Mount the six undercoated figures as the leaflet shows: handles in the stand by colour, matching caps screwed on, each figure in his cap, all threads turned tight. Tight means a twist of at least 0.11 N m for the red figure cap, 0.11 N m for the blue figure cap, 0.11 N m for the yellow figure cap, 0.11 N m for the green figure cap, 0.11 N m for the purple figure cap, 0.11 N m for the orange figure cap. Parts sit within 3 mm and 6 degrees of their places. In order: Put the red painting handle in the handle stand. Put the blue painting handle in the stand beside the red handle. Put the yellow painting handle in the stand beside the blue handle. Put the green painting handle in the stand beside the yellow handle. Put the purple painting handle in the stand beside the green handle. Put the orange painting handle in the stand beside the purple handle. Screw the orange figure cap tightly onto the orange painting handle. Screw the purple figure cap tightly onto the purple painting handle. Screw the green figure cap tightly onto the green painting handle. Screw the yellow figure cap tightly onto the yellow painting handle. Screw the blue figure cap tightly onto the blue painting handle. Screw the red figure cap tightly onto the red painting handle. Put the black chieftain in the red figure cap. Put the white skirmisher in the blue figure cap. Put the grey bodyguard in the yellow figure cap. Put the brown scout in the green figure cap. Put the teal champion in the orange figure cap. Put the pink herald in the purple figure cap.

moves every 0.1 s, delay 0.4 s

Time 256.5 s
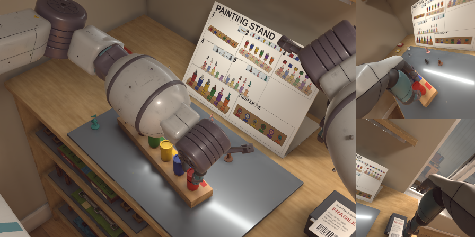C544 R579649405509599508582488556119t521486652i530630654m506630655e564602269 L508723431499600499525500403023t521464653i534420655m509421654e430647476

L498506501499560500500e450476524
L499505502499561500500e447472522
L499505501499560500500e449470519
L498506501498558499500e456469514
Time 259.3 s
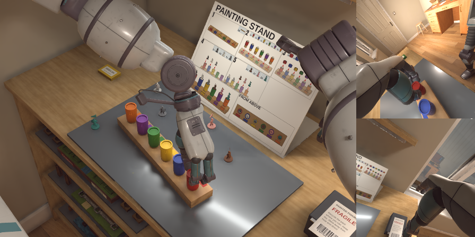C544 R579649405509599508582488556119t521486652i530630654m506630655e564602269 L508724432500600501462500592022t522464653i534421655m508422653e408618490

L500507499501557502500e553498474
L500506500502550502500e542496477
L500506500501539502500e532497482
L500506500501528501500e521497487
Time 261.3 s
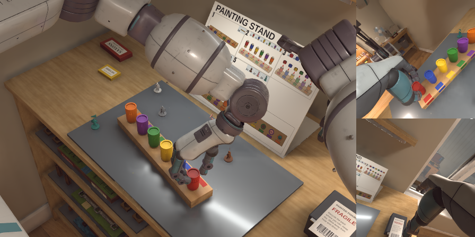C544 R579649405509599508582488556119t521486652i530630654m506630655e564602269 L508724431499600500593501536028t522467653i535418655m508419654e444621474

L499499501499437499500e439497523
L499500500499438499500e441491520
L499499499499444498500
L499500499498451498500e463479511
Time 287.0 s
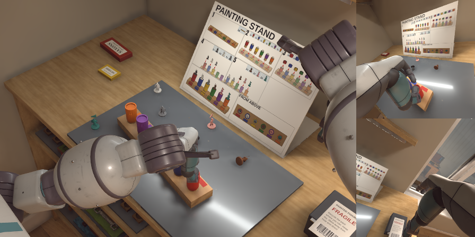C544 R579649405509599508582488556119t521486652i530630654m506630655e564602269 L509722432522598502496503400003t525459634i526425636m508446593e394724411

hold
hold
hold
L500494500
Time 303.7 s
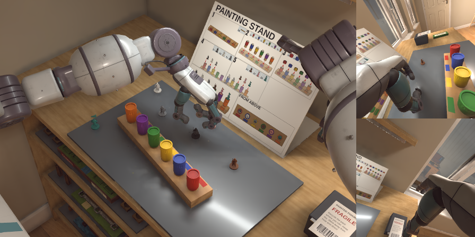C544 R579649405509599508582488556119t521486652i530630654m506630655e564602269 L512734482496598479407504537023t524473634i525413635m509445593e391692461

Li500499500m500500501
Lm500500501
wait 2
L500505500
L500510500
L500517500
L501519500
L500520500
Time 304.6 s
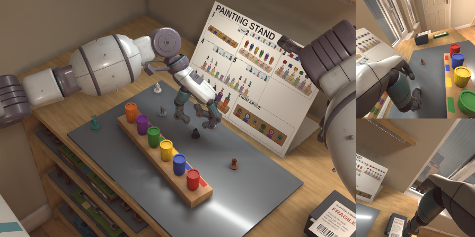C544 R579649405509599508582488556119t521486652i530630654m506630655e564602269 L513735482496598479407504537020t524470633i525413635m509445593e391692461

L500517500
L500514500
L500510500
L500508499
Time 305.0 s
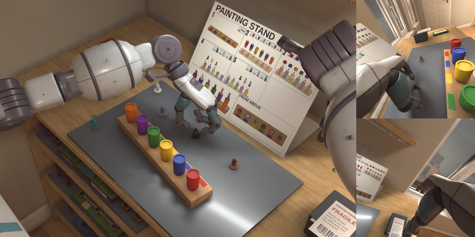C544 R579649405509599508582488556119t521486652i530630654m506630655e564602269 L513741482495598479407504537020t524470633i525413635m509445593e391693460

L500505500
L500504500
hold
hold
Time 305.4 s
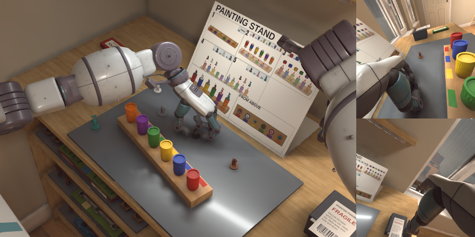C544 R579649405509599508582488556119t521486652i530630654m506630655e564602269 L513746483496598479407504537020t524470633i525413635m509445593e392695458

hold
L500501500t500497501i501503500
Lt500493501i501507500
L500500500500501500500t500490500i501510500
Lt500500499i499500500
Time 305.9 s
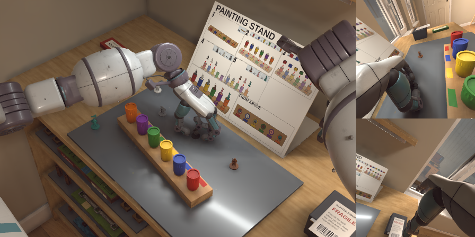C544 R579649405509599508582488556119t521486652i530630654m506630655e564602269 L513747483495598479407504537020t524470633i525413635m509445593e392695458

Lt500500499i500500499m500500498
Lm500500496
hold
Li500501500m500500497
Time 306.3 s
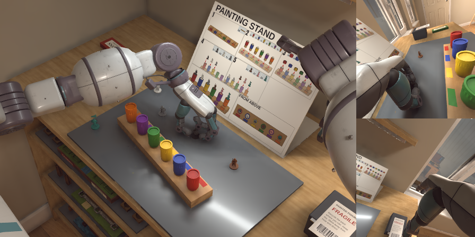C544 R579649405509599508582488556119t521486652i530630654m506630655e564602269 L512747483495598480408503538009t524463633i526421635m509445593e392695458

Lt500500501i500500501m500500504
Lt499496501i500503501
Li501504501
Lt500496500i501504500
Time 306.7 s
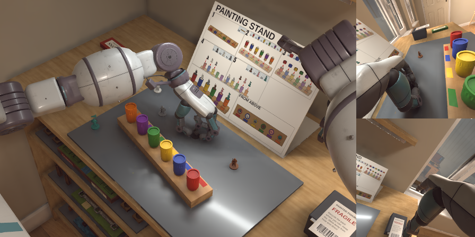C544 R579649405509599508582488556119t521486652i530630654m506630655e564602269 L513747482495598479408503538012t524465633i526420634m509445589e392695458

Lt500497500i500501500
Lt501500499i500502499m500500499
Lm500500496
Lt500501499
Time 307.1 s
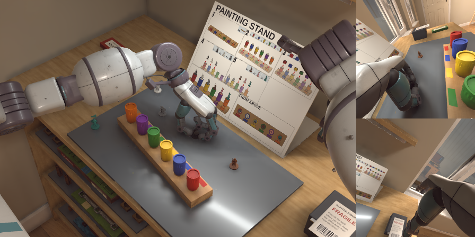C544 R579649405509599508582488556119t521486652i530630654m506630655e564602269 L513747483495598479408503538008t524462634i527423636m509445593e392695458

Lt500499499i500503499m500500496
hold
hold
hold
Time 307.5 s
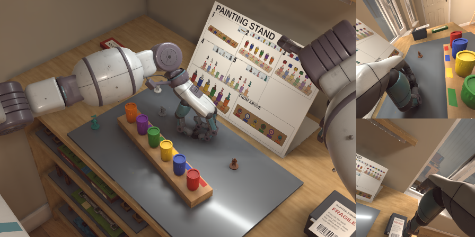C544 R579649405509599508582488556119t521486652i530630654m506630655e564602269 L513747483495598479408503538008t524462633i527423636m509445592e392695458

L500499500
L500497500
L500494500
L500490499500499500500
L500486498500498500500
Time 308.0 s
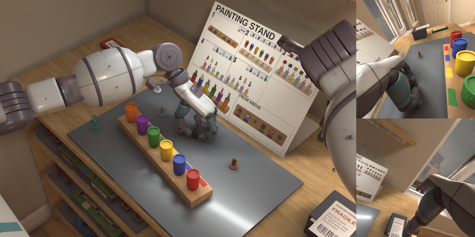C544 R579649405509599508582488556119t521486652i530630654m506630655e564602269 L513747483495598479408503538008t524463633i526424635m509445588e392695458

L499480495500494500500
L499475492500489500500
L498473486500481500500
L498473481500474500500
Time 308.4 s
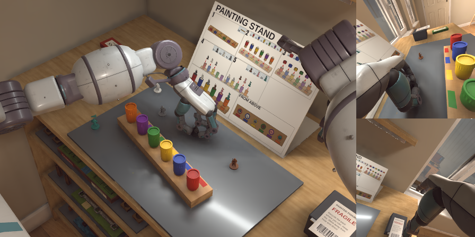C544 R579649405509599508582488556119t521486652i530630654m506630655e564602269 L513744482495598479407503537008t524463633i526424636m509445588e392694459

L497476475500468500500
L497478472500465500500
L497483470500463499500e479524472
L498486470500462499500e490529464
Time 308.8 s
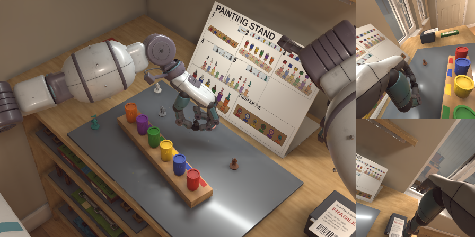C544 R579649405509599508582488556119t521486652i530630654m506630655e564602269 L512734478499598479402503518008t524463633i526424636m509445588e385695459

L498489470500462500500e501532458
L498489470501462500500
L498492469501461501500
L498494469501461501500
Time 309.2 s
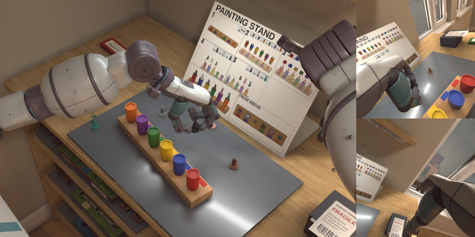C544 R579649405509599508582488556119t521486652i530630654m506630655e564602269 L511726467509598481405503469008t524463633i526424635m509445588e374702452

L499495469501461501500
L499497469501461502500
L499499468501461502500e544516451
L500500468501461502500e546511453
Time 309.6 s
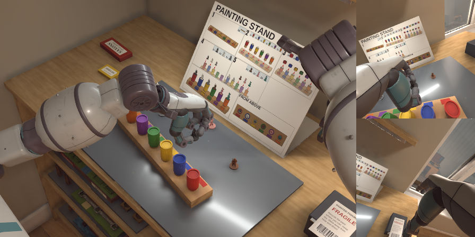C544 R579649405509599508582488556119t521486652i530630654m506630655e564602269 L510721456519597488435503424008t524463633i526424635m509445588e376714434

L500502469501461502500e547506454
L501503470500462502500
L501505475500468503500e542501446
L501507480500475503500e536500439
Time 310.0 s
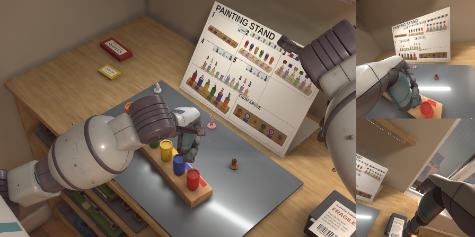C544 R579649405509599508582488556119t521486652i530630654m506630655e564602269 L509719444523597499484503401008t524463633i526424635m509445588e390724412

L501507486500484503500e526499450
L501506490500490502500e516498469
Le508499487
hold
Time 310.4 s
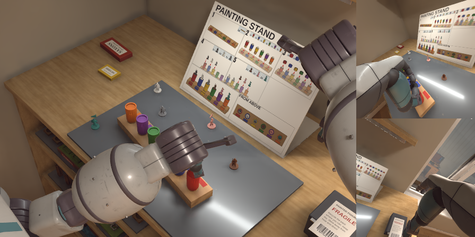C544 R579649405509599508582488556119t521486652i530630654m506630655e564602269 L509720435520597509532502405008t524463633i526424635m509445588e406726392

L500501500500500501500
hold
hold
hold
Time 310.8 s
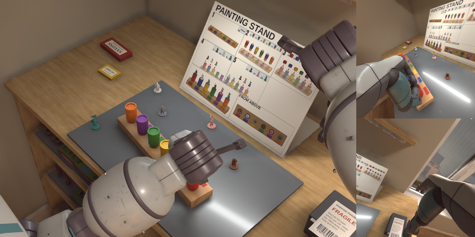C544 R579649405509599508582488556119t521486652i530630654m506630655e564602269 L509722432518598512543503410008t524463633i526424635m509445588e413726378

L500500500
hold
hold
L500502500
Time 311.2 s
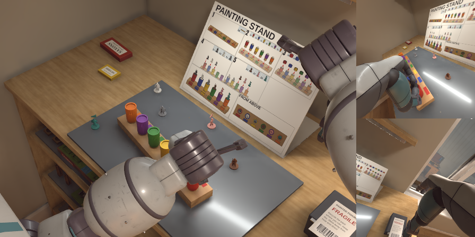C544 R579649405509599508582488556119t521486652i530630654m506630655e564602269 L509722432517598512543503410008t524463633i526424635m509445588e414725377

L500505499e497500502
L500507499500499500500e495501504
L499507500e495501506
L499506500500500500500e495501505
L500504500e496501503
L501502500e499500502
hold
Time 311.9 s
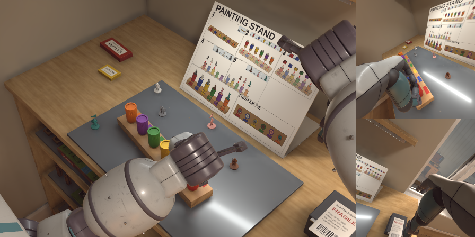C544 R579649405509599508582488556119t521486652i530630654m506630655e564602269 L509723431517598512544503410008t524463633i526424635m509445588e413726378

hold
hold
Lt499499500m500500499
Lt500499500i500501500
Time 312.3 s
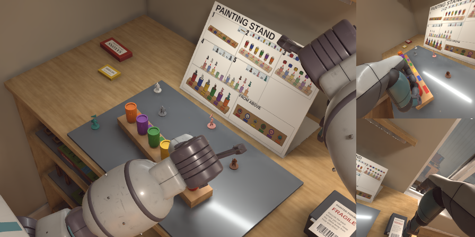C544 R579649405509599508582488556119t521486652i530630654m506630655e564602269 L509725431517598512544503410008t524463633i526424635m509445588e411726380

Lt500501500i500499500m500500501
Lm500500501
L500500501t500502500i500498500
L499500502
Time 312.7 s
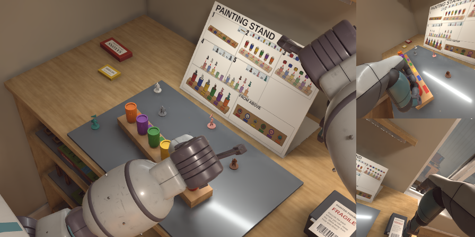C544 R579649405509599508582488556119t521486652i530630654m506630655e564602269 L509725431517598512544503410008t524463633i526424636m509445587e411726380

L498500503t500502500i499497500
L498500504t500501500i499497500m500500502
L498500503
L499501503m500500502
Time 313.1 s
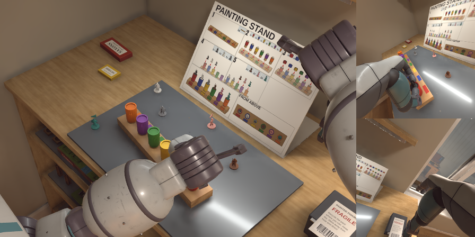C544 R579649405509599508582488556119t521486652i530630654m506630655e564602269 L509725432517598512544503410010t524465633i526423636m509445588e411726380

L499501501
Lt500499501
hold
L500501501
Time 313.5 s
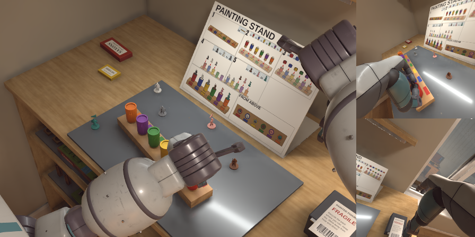C544 R579649405509599508582488556119t521486652i530630654m506630655e564602269 L508725433517598512544503410013t524466633i526419636m509445590e411726380

hold
L501500500t500504501i500496500
L502498498t500507501i499494499m500500502
L503493497t500507501e507499492
L502486498t500502500m500500502e511497487
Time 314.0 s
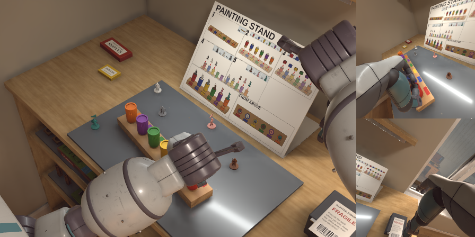C544 R579649405509599508582488556119t521486652i530630654m506630655e564602269 L508725433517598512544503410013t524466633i526419636m509445590e411726381

L500480499t500499499e513496485
L499474502e515495487
L497476511500503500500
L494481526500506500500e499500524
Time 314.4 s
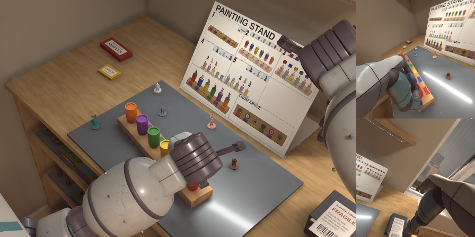C544 R579649405509599508582488556119t521486652i530630654m506630655e564602269 L509723432517598512544503410022t524472634i525414635m509445592e412726379

L490488541501510500500e485502551
L487494551500512500500e475501560
L485498556500514500500e470499557
L485500556500514500500e468497551
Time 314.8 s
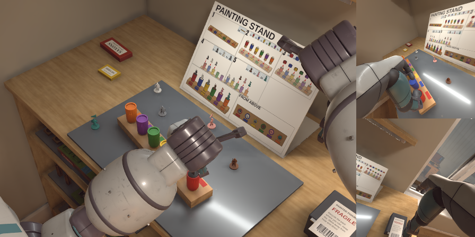C544 R579649405509599508582488556119t521486652i530630654m506630655e564602269 L508714435518598511541503409021t524471633i525413635m509445593e417724375

L485504555500514499500e467497543
L485506555500514499500e468497537
L485508555500514499500e468496532
L485509556500514499500e469494531
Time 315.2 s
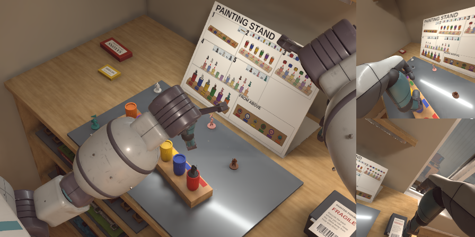C544 R579649406509599508582488556119t521486652i530630654m506630655e564602269 L504712455518598509525504403021t524471633i525413635m509445593e410724396

L485510556500514499500e469492530
L485512555500514499500e470491529
L485514554500514499500e470490528
L485514554500514499500e472488527
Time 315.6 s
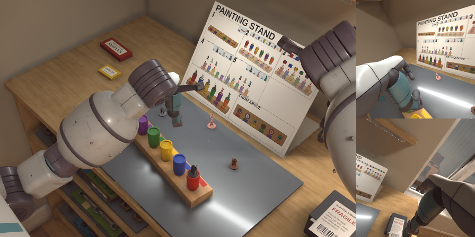C544 R579649405509599508582488556119t521486652i530630654m506630655e564602269 L498714477519598504506503400021t524471633i525413635m509445593e398723413

L485515555500513499500e474487527
L486517554500513498500e476486526
L486521552500513499500
L487521550501512499500
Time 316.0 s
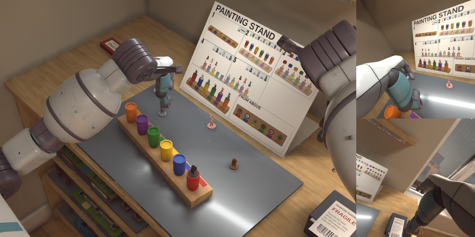C544 R579649405509599508582488556119t521486652i530630654m506630655e564602269 L493719499520598500486503401021t524471633i525413635m509445593e386719425

L488521544501510499500
L490521534500508498500
L494516523500506498500
L497511514
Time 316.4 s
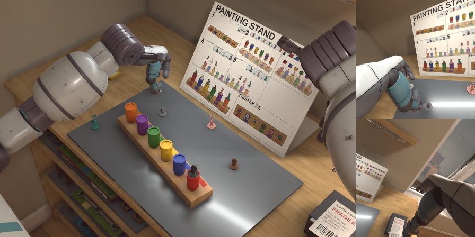C544 R579649405509599508582488556119t521486652i530630654m506630655e564602269 L488725518519598496470502405021t524471633i525413635m509445593e378713437

L498506507501501500500
hold
L500501500
hold
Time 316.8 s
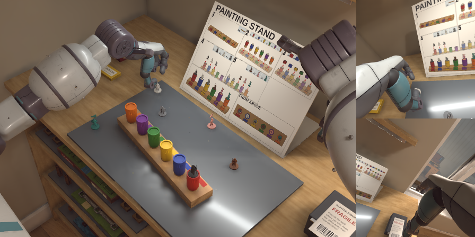C544 R579649405509599508582488556119t521486652i530630654m506630655e564602269 L484733533520598494458503409021t524471633i525413635m509445593e374708444

hold
hold
hold
hold
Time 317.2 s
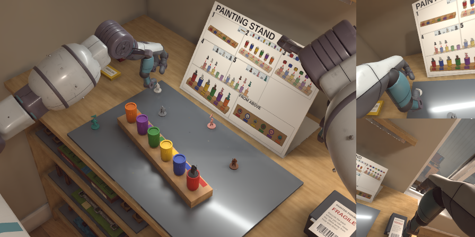C544 R579649405509599508582488556119t521486652i530630654m506630655e564602269 L484734534520598494458503409021t524471633i525413635m509445593e374708444

L500504500
L500510501499501500500
L500517500
L500519501
L500520500
L500517500
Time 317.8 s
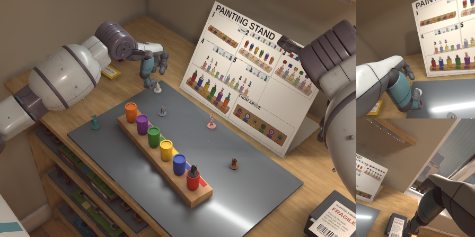C544 R579649405509599508582488556119t521486652i530630654m506630655e564602269 L484735534520598494458503409021t524471633i525413635m509445593e374708444

L500514499
L500511500
L500508500
L500506500
